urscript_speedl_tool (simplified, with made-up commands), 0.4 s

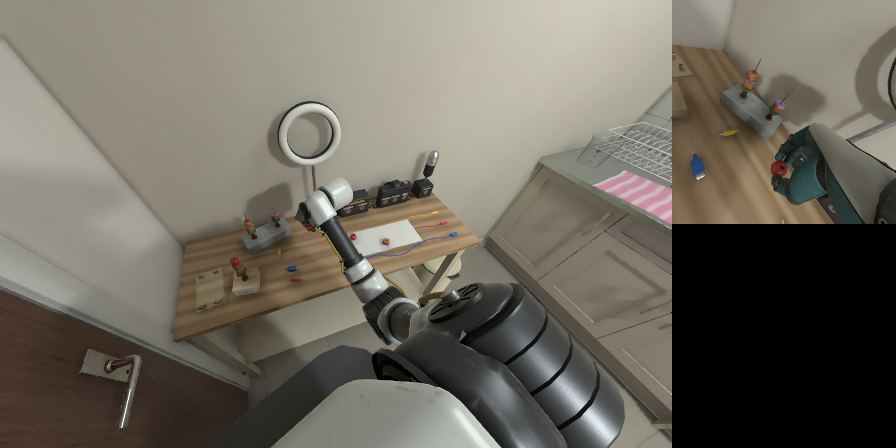R -88 568 510, -3 100 -1, -67 -1 74, 17, tips 15 31 124, 24 64 126, 6 63 125, -10 43 56, -22 42 51. Base. Head -36 47. Camera 697, 0 74 67, 100 0 0

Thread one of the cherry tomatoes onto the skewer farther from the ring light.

speedl(in_tool([0.139, 0.165, -0.099, 0.01, 0.00, -0.15]), a=5)
rq_move(248)
set_thumb([0.001, 0.003, 0.000])
set_index([-0.001, -0.003, -0.001])
set_middle([0.000, 0.000, 0.000])
set_ring([0.000, 0.000, 0.000])
set_little([0.000, 0.000, 0.000])
set_base([0.000, 0.000, 0.000])
set_head([0.00, 0.00])
